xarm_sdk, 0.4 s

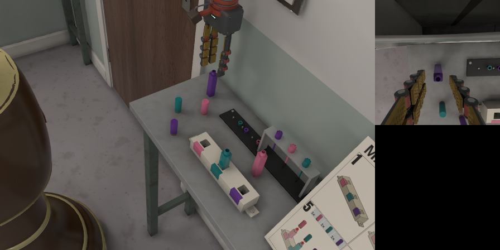R 627 -192 114, 0 0 -100, -5 -100 0, 44. Base. Camera 92 -730 729, 43 50 -76, 81 -59 7
arm.set_servo_cartesian([626.6, -191.6, 113.9, -180.0, -0.3, -2.7])
arm.set_gripper_position(285)
base.move(0.0, 0.0, 0.0)

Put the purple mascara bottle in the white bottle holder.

arm.set_servo_cartesian([626.2, -193.0, 75.1, -180.0, -0.4, -2.6])
arm.set_gripper_position(202)
base.move(0.1, -0.2, 0.0)
